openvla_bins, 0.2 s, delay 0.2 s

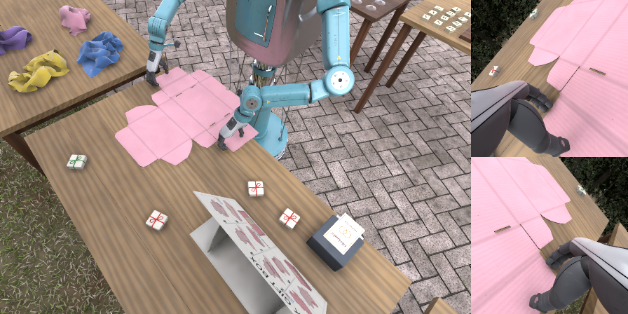R -345 -369 1264, 9 38 92, -56 79 -27, 62, tips 15 8 125, 22 85 125, 4 86 125. L -11 -67 1082, 16 44 89, 84 -54 12, 63, tips 15 -8 125, 21 -85 125, 4 -86 125. Base. Camera 1669, 4 -55 -83

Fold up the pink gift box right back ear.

128 128 128 128 128 128 163 128 128 128 128 128 128 128 128 128 128 128 128 128 128 128 166 128 128 128 128 128 128 128 128 128 128 128 128
